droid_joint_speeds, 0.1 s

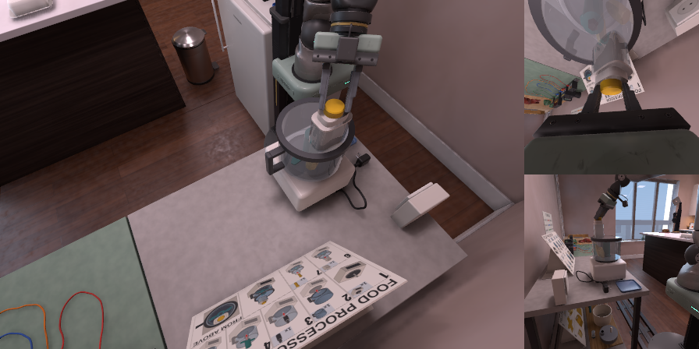R joints 38 -2 7 103 -8 42 13, 476 -285 365, 48 -40 -78, 64 77 0, 38. Torso joints 416. Base. Camera 736 -564 747, -45 19 -87, 48 88 -6

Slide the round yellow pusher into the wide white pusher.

[0.00, 0.00, 0.00, 0.00, 0.00, 0.00, 0.00, 0.49, 0.000, 0.000, 0.000, 0.00]
